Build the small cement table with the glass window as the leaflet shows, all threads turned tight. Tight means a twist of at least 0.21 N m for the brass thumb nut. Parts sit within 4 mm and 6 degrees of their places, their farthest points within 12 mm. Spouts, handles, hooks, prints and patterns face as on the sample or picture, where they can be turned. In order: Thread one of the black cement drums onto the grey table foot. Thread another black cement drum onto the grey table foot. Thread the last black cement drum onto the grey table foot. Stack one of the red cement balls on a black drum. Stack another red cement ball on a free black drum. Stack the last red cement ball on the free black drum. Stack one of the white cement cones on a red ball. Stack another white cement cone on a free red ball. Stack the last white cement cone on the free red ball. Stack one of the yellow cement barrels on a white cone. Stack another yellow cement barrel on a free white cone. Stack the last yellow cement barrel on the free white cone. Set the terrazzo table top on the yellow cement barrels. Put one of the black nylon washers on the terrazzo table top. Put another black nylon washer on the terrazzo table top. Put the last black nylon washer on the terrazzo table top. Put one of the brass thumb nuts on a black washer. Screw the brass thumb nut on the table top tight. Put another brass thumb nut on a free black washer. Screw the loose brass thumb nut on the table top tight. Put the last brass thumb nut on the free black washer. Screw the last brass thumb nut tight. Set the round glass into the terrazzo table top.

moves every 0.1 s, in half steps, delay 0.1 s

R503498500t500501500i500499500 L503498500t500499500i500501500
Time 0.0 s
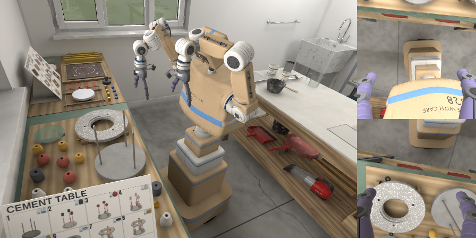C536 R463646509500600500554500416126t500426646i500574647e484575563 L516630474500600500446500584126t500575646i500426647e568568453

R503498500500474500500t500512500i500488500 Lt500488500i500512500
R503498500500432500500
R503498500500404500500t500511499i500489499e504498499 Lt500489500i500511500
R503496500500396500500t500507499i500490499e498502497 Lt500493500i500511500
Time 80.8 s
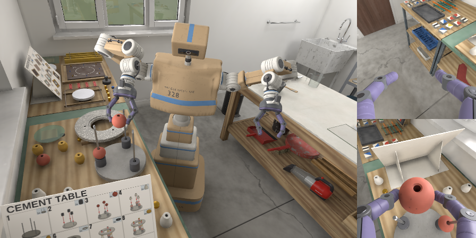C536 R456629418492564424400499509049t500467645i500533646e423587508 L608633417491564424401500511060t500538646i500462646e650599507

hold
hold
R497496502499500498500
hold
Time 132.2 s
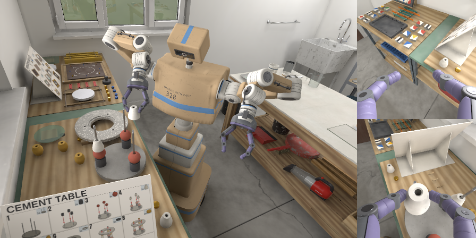C536 R460629445493564424400500509031t500478646i500526646e427583536 L554633389464564432412500547052t500535646i500466647e628601455

B480484446
B484487458
B490492473
B495496487
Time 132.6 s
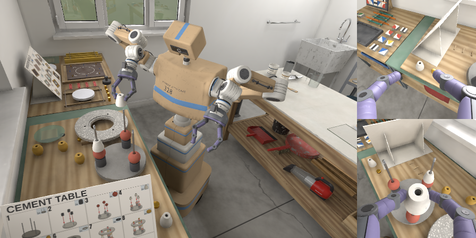C536 R446629464483564425402500522031t500478646i500526646e425583557 L532633396455564438419500558052t500535646i500466647e614601452

hold
hold
hold
hold
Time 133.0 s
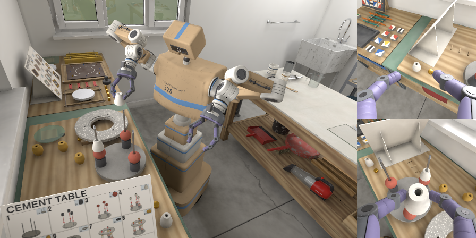C536 R446629464483564426403500523031t500478646i500526646e425583559 L532634395455564438419500559052t500535646i500466647e613601452

hold
hold
hold
R492494496
R483492488
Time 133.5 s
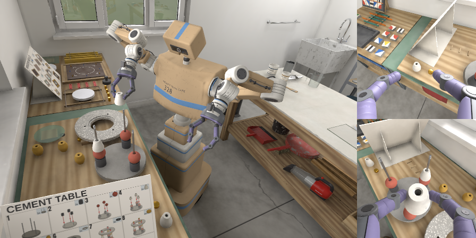C536 R446629464483564425403500523031t500478646i500526646e425583558 L532634396455564438419500559052t500535646i500466647e613601452

R473490473
R464488465
R467488469
R478490481
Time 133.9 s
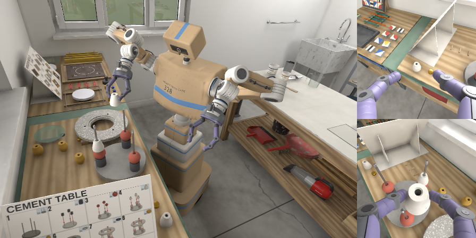C536 R439628456483565426403500523031t500478646i500526646e425585556 L532634396455564438419500559052t500535646i500466647e613601452

R491492494
R497496502
hold
hold
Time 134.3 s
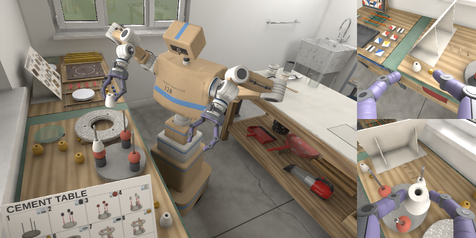C536 R438627455483564425403500523031t500478646i500526646e425585555 L532634396455564438419500559052t500535646i500466647e613601452

hold
hold
R498498507
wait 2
R500496503
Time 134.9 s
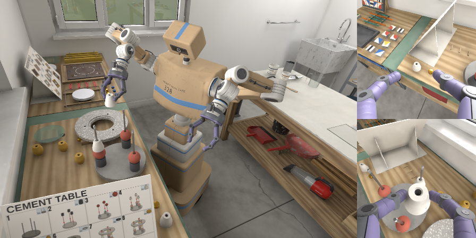C536 R437627455483564425403500523031t500478646i500526646e424585556 L532634396455564438419500559052t500535646i500466647e613601452

hold
R502496503
R512498509
R522500513
R542500519
R554502522
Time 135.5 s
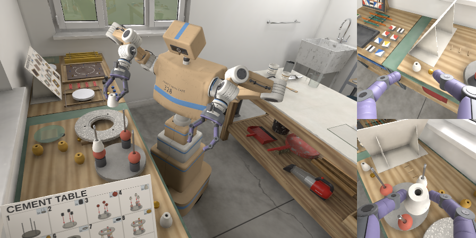C536 R442628457483564425403500523031t500478646i500526646e426584555 L532634396455564438419500559052t500535646i500466647e613601452

R550512520
R535524517
R517528510
R505526506500498500500
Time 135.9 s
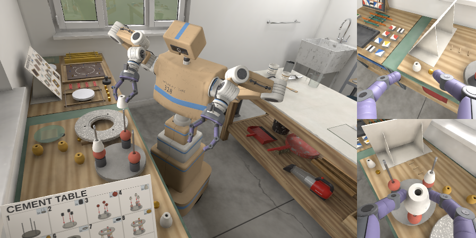C536 R450633460483564425403500523031t500478646i500526646e428584554 L532634396455564438419500559052t500535646i500466647e613601452

R501522504
R500520503
R500520503
R501524504
